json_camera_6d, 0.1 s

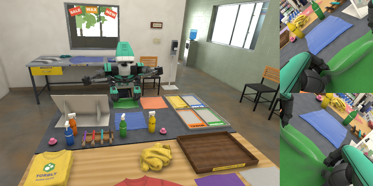R -235 69 1644, 5 92 40, 35 36 -87, 2, tips 15 43 122, 21 59 125, 4 62 126, -13 53 122, -28 55 109. L -54 65 1672, -11 92 38, -5 -39 92, 0, tips 17 -48 121, 22 -60 126, 3 -55 123, -12 -53 122, -28 -54 109. Base. Camera 806, 4 -91 -41
{"right": {"position": [-0.235, 0.069, 1.644], "rotation": [0.934, -0.180, 0.308, 0.353, 0.356, -0.865], "gripper": 0.002, "thumb": [0.015, 0.043, 0.122], "index": [0.021, 0.059, 0.125], "middle": [0.004, 0.062, 0.126], "ring": [-0.013, 0.053, 0.122], "little": [-0.028, 0.055, 0.109]}, "left": {"position": [-0.054, 0.065, 1.672], "rotation": [-0.992, -0.084, -0.090, -0.051, -0.387, 0.920], "gripper": 0.000, "thumb": [0.017, -0.048, 0.121], "index": [0.022, -0.060, 0.126], "middle": [0.003, -0.055, 0.123], "ring": [-0.012, -0.053, 0.122], "little": [-0.028, -0.054, 0.109]}, "base": [0.000, 0.000, 0.000]}

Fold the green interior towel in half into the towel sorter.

{"right": {"position": [-0.234, 0.055, 1.635], "rotation": [0.932, -0.183, 0.312, 0.359, 0.361, -0.861], "gripper": 0.000, "thumb": [0.021, 0.078, 0.101], "index": [0.020, 0.034, 0.114], "middle": [0.005, 0.049, 0.120], "ring": [-0.013, 0.054, 0.122], "little": [-0.027, 0.056, 0.109]}, "left": {"position": [-0.052, 0.049, 1.666], "rotation": [-0.992, -0.076, -0.097, -0.060, -0.387, 0.920], "gripper": 0.000, "thumb": [0.021, -0.078, 0.101], "index": [0.019, -0.035, 0.115], "middle": [0.004, -0.047, 0.119], "ring": [-0.012, -0.053, 0.122], "little": [-0.028, -0.055, 0.109]}, "base": [0.000, 0.000, 0.000]}
